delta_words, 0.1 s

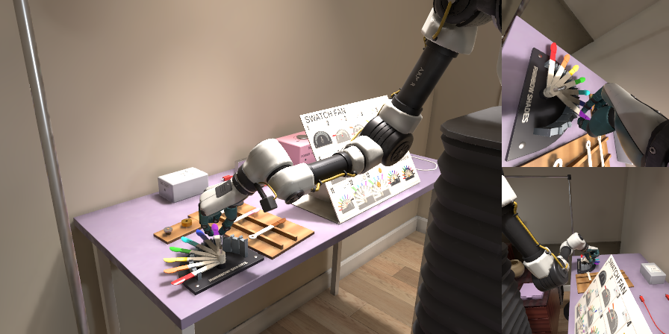R -86 459 833, -11 93 34, -98 -4 -18, 2, tips 15 34 124, 16 59 125, 7 44 71, -10 41 62, -21 39 57. Base. Camera 508, 0 34 94, 100 1 0

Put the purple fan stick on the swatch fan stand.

R down 4 tipaway 0 close 2t500502499i500498499m500500500r500500500l500500501 B500500500
